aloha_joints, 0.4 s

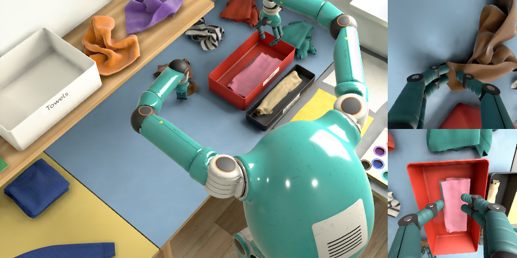R joints 121 63 -88 63 -75 91 5, 636 -291 143, -4 0 -100, -93 -36 3, 32, tips 0 -25 145, 12 24 147, -12 24 147. L joints 111 50 -86 80 -94 59 22, 657 89 21, 28 -19 -94, 78 -53 34, 12, tips 0 15 145, 12 -14 146, -12 -14 146. Torso joints 360. Base. Camera -539 610 1614, 52 -24 -82, -47 -88 -4
[1.929, 0.878, -1.494, 1.390, -1.645, 1.026, 0.381, 0.10, 0.000, 0.015, 0.145, 0.012, -0.014, 0.146, -0.012, -0.014, 0.146, 2.118, 1.103, -1.532, 1.107, -1.311, 1.584, 0.092, 0.25, 0.000, -0.025, 0.145, 0.012, 0.024, 0.147, -0.012, 0.024, 0.147, 0.360, 0.000, 0.000, 0.000]

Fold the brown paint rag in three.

[1.917, 0.950, -1.503, 1.506, -1.683, 1.015, 0.450, 0.13, 0.000, 0.015, 0.145, 0.012, -0.018, 0.147, -0.012, -0.017, 0.148, 2.119, 1.102, -1.532, 1.107, -1.311, 1.584, 0.092, 0.25, 0.000, -0.025, 0.145, 0.012, 0.024, 0.146, -0.012, 0.023, 0.147, 0.360, 0.000, 0.000, 0.000]
